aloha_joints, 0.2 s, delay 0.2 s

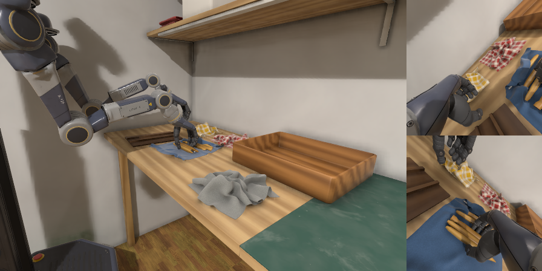R joints -44 30 39 78 -13 -65 -8, 567 -49 776, -1 0 -100, 98 22 -1, 37, tips 15 22 124, 21 74 126, 4 73 125, -13 71 122, -27 70 109. L joints 1 34 -12 79 3 -71 7, 627 131 853, 9 -2 -100, -99 9 -9, 32, tips 14 -23 124, 21 -70 125, 4 -70 125, -12 -71 122, -28 -73 109. Torso joints 554. Base. Camera 226 -893 1070, 44 86 -27, 89 -46 1
[0.023, 0.598, -0.217, 1.387, 0.054, -1.234, 0.115, 0.33, 0.014, -0.023, 0.124, 0.021, -0.070, 0.125, 0.004, -0.070, 0.125, -0.012, -0.071, 0.122, -0.028, -0.073, 0.109, -0.760, 0.520, 0.676, 1.366, -0.231, -1.140, -0.142, 0.38, 0.015, 0.022, 0.124, 0.021, 0.074, 0.126, 0.004, 0.073, 0.125, -0.013, 0.071, 0.122, -0.027, 0.070, 0.109, 0.554, 0.000, 0.000, 0.000]

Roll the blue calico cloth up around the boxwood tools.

[0.023, 0.598, -0.217, 1.386, 0.054, -1.233, 0.115, 0.33, 0.015, -0.023, 0.124, 0.021, -0.070, 0.125, 0.004, -0.071, 0.125, -0.012, -0.071, 0.122, -0.028, -0.073, 0.109, -0.758, 0.520, 0.676, 1.363, -0.230, -1.140, -0.143, 0.23, 0.015, 0.032, 0.122, 0.021, 0.067, 0.124, 0.004, 0.070, 0.125, -0.012, 0.071, 0.121, -0.027, 0.070, 0.109, 0.554, 0.000, 0.000, 0.000]
